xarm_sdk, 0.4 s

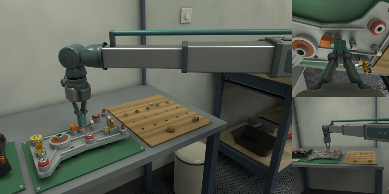R 717 -586 80, 0 0 -100, -97 -23 0, 0. Base. Camera 916 139 464, -50 -78 -38, -84 55 -1
arm.set_servo_cartesian([717.4, -586.3, 79.7, -179.8, -0.1, -76.7])
arm.set_gripper_position(0)
base.move(0.0, 0.0, 0.0)

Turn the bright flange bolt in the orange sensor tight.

arm.set_servo_cartesian([717.8, -586.1, 74.2, -179.9, -0.1, -73.8])
base.move(-0.1, 0.0, 0.0)
